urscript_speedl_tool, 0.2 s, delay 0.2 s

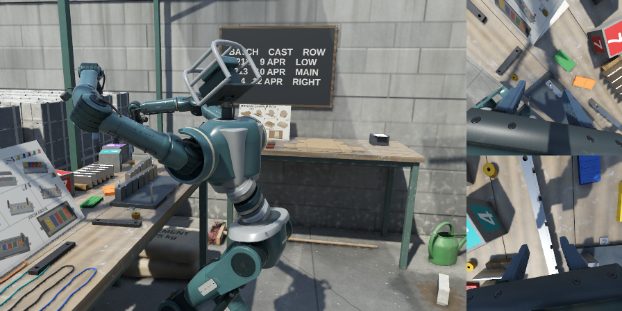R -457 351 1724, 1 99 17, 100 -1 -4, 54. L -474 197 1223, 1 100 0, -42 0 91, 64. Base. Camera 475, 0 21 98, 100 -2 0

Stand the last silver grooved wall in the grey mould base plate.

speedl(in_tool([-0.018, -0.002, 0.090, 0.02, 0.01, 0.00]), a=5) # right
rq_move(129) # right
speedl(in_tool([0.000, 0.000, 0.000, 0.00, 0.00, 0.00]), a=5) # left
rq_move(107) # left
set_base([0.000, 0.000, 0.00])
